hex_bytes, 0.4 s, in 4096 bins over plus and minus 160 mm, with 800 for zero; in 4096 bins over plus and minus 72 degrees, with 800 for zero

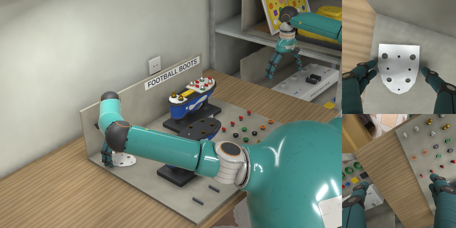R 418 859 1783, 0 100 0, -92 0 -39, 126, tips 0 -75 146, 12 74 147, -12 74 147. L -257 1044 1504, 0 100 0, 51 -1 86, 97, tips 0 58 146, 12 -56 147, -12 -56 147. Base. Camera 1076, -3 50 86, 100 5 0

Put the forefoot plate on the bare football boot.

80080080080080080000080080080080080080080080080080180181980080080040A8007D2800800822800800822800800800800
